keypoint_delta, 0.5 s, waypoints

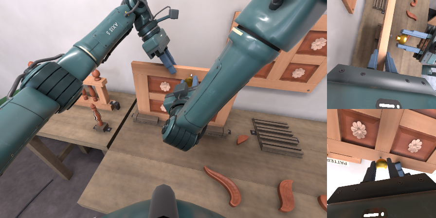R 82 239 392, 23 0 97, -87 46 20, 31. L 33 226 462, 56 82 -13, -23 0 -97, 20. Base. Head 0 42. Camera 500, 0 67 74, 100 0 0

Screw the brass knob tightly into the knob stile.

R500500500457504510544497489 L500501500505500519496500481 B500500500 E500499
